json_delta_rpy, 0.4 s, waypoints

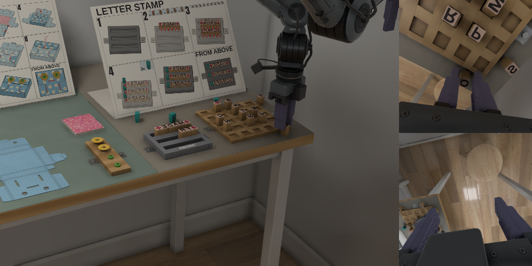R 617 -31 317, 0 0 -100, 0 -100 0, 94. L 451 162 34, 0 0 -100, 94 35 0, 24. Base. Camera -544 -1035 794, 47 75 -46, 86 -50 5

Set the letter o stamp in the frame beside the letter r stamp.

{"right": {"position": {"x": -0.1, "y": -0.1, "z": 0.0}}, "left": {"position": {"x": -0.9, "y": -0.1, "z": -5.0}, "rotation": {"roll": 0.2, "pitch": 0.1, "yaw": 0.9}, "grip": 0.08}, "base": {"forward": -0.4, "left": 0.1, "turn_left": 0.0}}
